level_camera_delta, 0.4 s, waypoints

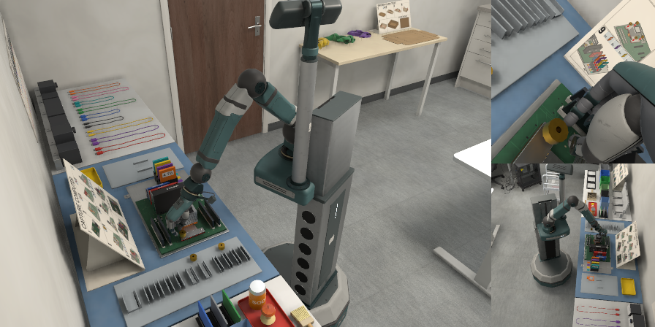R -246 1010 1032, 0 100 0, -82 0 -57, 0, tips 1 41 119, 15 62 125, 6 44 74. Base. Camera 1064, 0 57 82, 100 1 0

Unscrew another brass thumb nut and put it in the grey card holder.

R517501481500495500508t514489506i501500500m500500500 B500500500
